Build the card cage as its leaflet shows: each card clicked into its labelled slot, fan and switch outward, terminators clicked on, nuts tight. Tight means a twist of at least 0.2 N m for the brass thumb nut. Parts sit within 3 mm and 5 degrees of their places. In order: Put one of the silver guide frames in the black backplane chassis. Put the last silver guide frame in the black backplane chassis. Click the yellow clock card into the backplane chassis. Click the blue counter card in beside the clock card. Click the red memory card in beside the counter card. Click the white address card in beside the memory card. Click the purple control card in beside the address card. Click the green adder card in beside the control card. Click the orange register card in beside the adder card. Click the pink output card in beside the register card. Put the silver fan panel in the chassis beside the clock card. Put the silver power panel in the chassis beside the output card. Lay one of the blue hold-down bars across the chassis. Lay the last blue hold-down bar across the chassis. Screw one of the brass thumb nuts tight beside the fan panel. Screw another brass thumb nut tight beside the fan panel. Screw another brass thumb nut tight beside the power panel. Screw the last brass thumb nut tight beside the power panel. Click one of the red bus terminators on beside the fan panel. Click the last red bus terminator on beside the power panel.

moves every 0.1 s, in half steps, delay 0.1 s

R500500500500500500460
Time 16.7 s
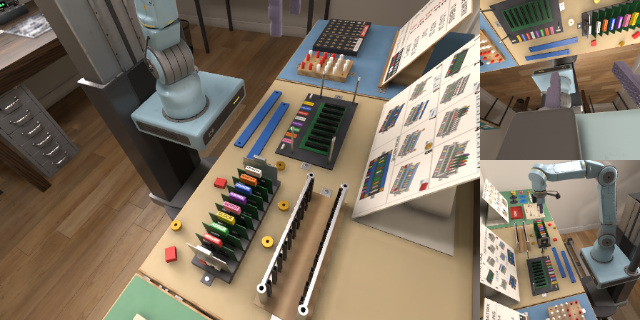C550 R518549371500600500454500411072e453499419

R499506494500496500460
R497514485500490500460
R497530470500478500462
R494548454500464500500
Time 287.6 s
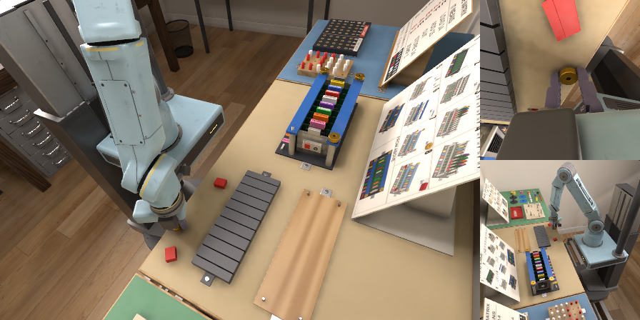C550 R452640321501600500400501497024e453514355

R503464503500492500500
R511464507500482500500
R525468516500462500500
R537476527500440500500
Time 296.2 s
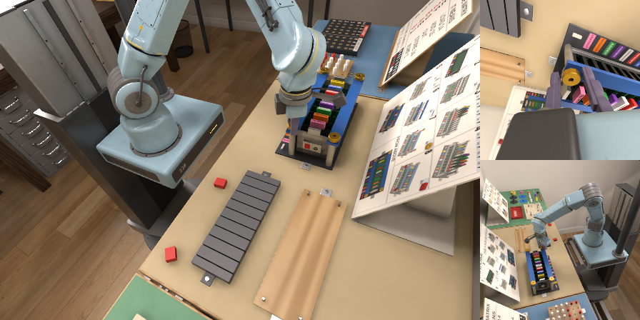C550 R522616367500600499473501596031e478518418

R513500507500384502500
R512500509501386502500
R509500512501386502500
R505500514500384502500
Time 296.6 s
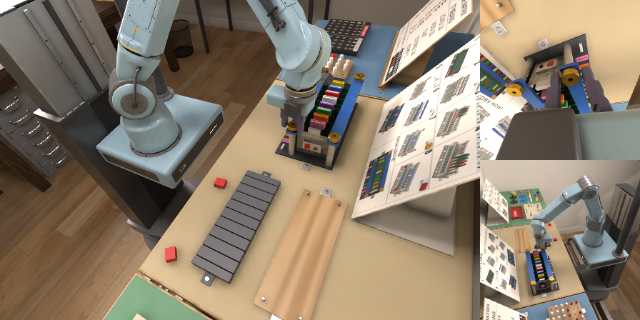C550 R524616369500600499408501540031e474514408

R501500515500382500500
R498500516500384500500
R496500516500382502500
R493500513500384502500
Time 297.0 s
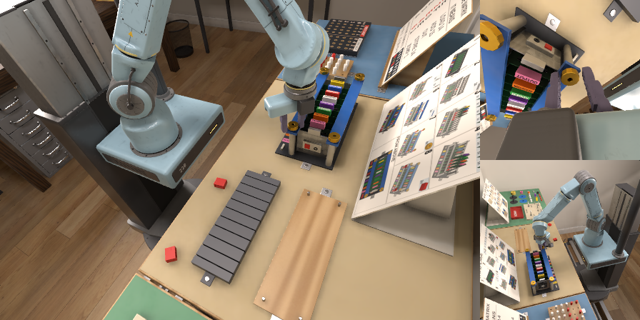C550 R524616372501600499407501463031e470511402

R489500510500384502500
R486500509500382502500
R486500507500386502500
R485500501500386500500e485494478
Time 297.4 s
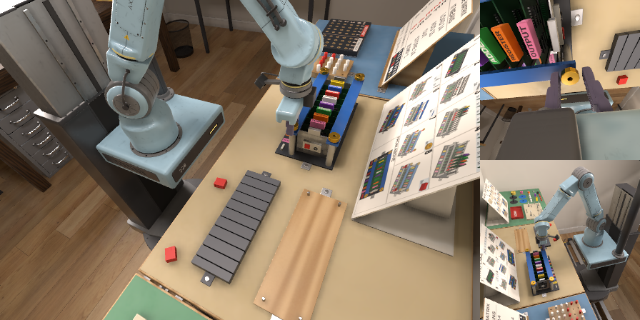C550 R521616374500600500480500402031e466509394

R486502499500388500500
R486502497500390502500
R487500493500388500500
R490498491500390500500
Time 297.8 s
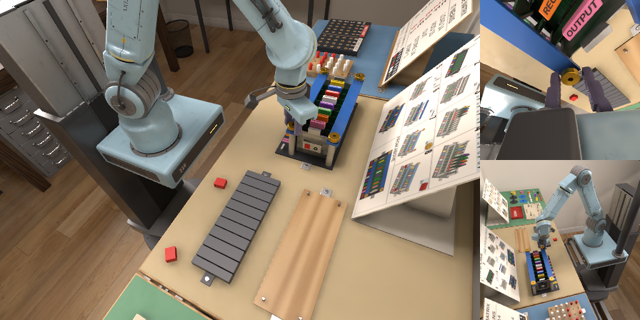C550 R519617374500600500552500415031e464508390

R490500489500392500500
R494500488500392500500
R497500487500394500500
R499500485498396500500
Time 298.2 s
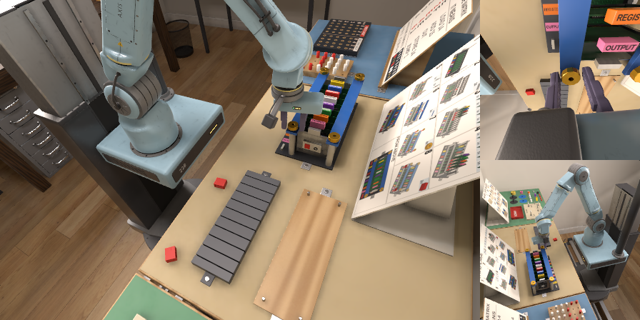C550 R517616371500600500598500480031e461508383

R501500486500394500500
R503500488500400500500
R505502489500414500500e499504479
R506502493500438500500
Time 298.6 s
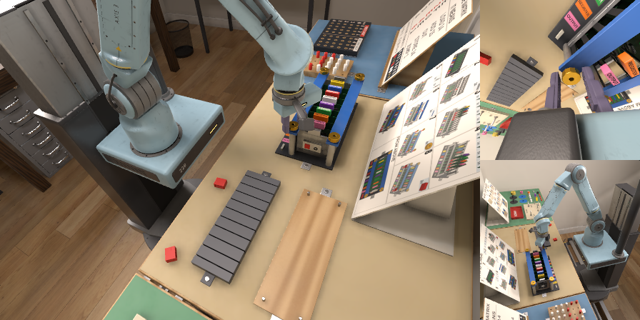C550 R517616368500600500580500560031e459509375

R503500497500468500500
hold
R500500500500500500500
hold
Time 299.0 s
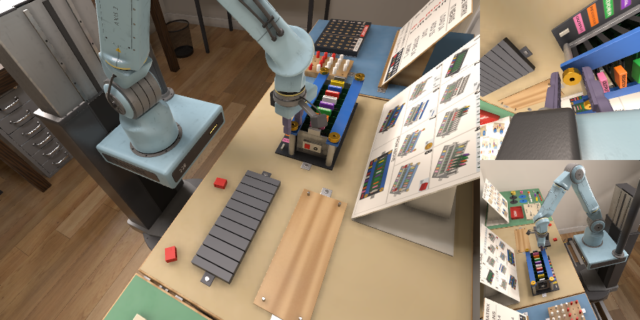C550 R518616368500600500571500571031e459509374

hold
R501498502500500500469
R503498505500504500500
R501500506500528500500
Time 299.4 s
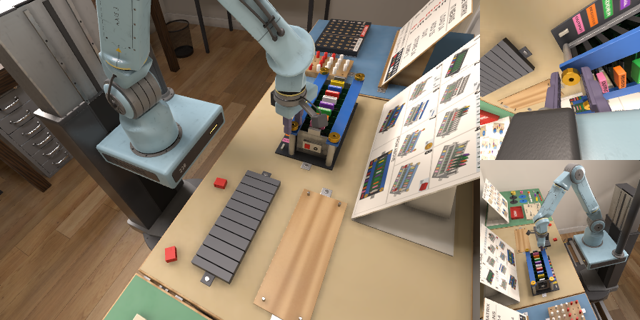C550 R518616368500600500571500571027e460509374

R497500503500556500500
R496500507500582500500
R496500509500602500500
R498500510500608498500
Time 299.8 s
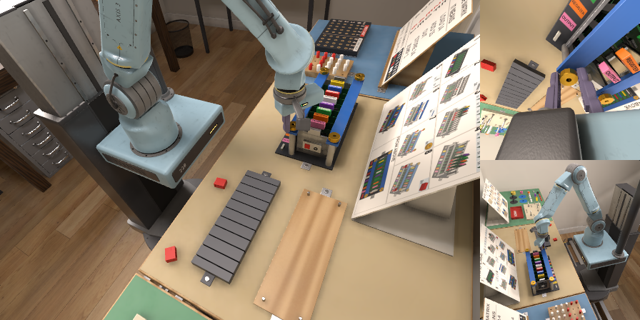C550 R518616370500600500595500530024e460508378

R500500510500608498500
R502500509500610498500
R504500509500610500500
R506500508500614500500
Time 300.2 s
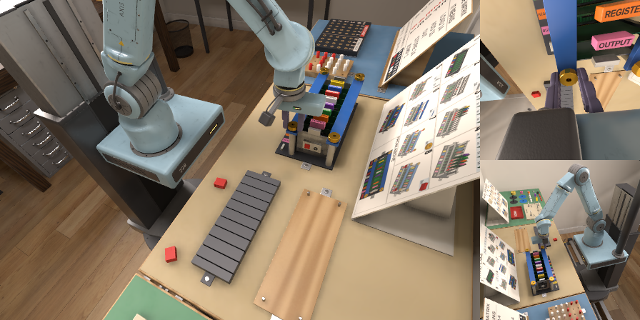C550 R518616372500600500586500449024e462508384

R507500506500610498500
R509500504500612498500
R510500502500612500500
R511500498500614500500
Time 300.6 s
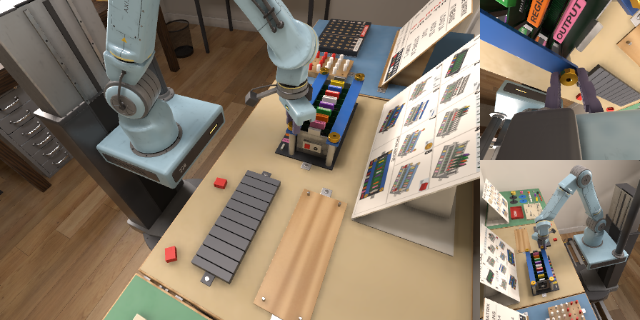C550 R520616374500600500520500402024e464508390

R511500496500616500500
R510498494500616500500e517508535
R508498492500618500500e516508537
R507498489500616498500
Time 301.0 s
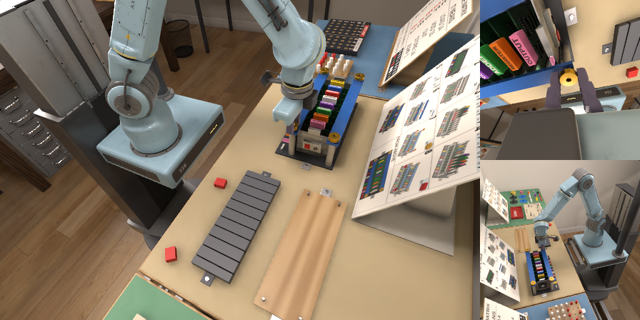C550 R523617373500600500437500422024e468510397

R505498489500618498500
R501498488500618498500
R499498487500616498500
R497498487500616498500
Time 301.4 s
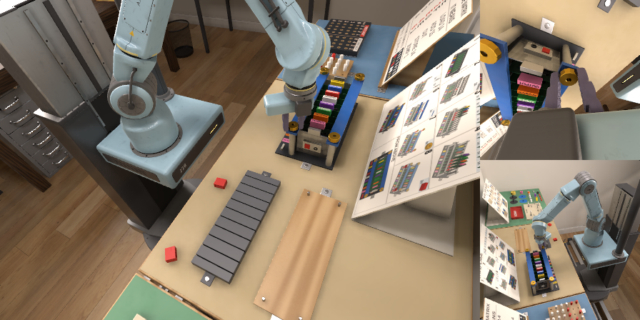C550 R524617371500600500400500501024e471512404

R494498488500616498500
R492498490500618498500
R490498491500614498500
R489496493499614498500e517520549
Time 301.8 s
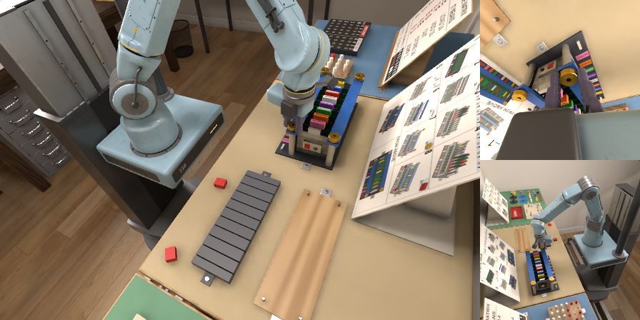C550 R523617369500600500438500578024e475515411

R487496495499616498500e520526556
R486496497499618498500e520530556
R487496501498616500500
R489496502498606500500
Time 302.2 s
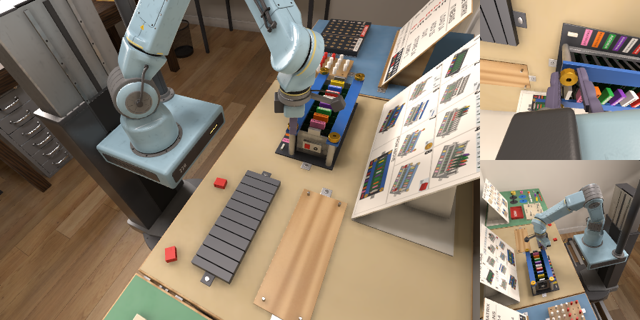C550 R520617368500600500522500598024e479520422

R491496502499584498500
R494496501499556498500
R496494499500526500500
hold
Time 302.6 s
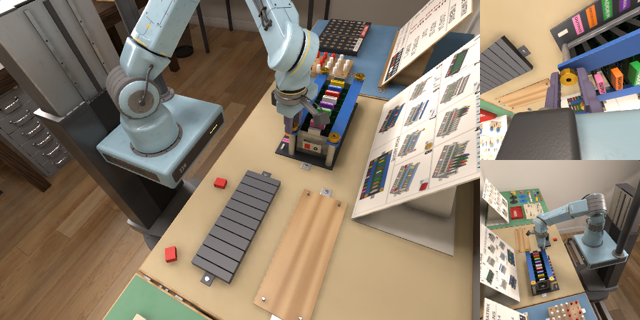C550 R519617369500600500570500571024e483527432

R499494498500500500500
hold
R499494498500498500510
R497494495500498500507
R497496493500486500500
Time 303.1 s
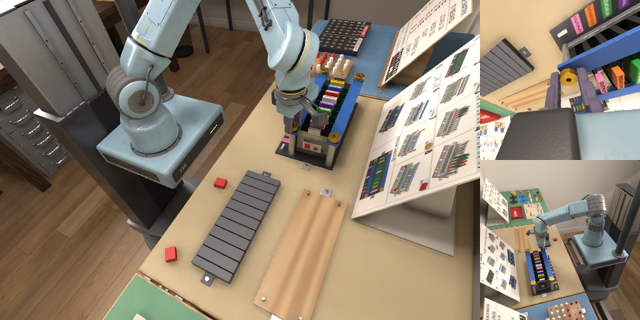C550 R519617369500600500571500570024e483528433

R503502497500460500500
R507502497500432502500
R510500494500406502500
R514500495500388502500
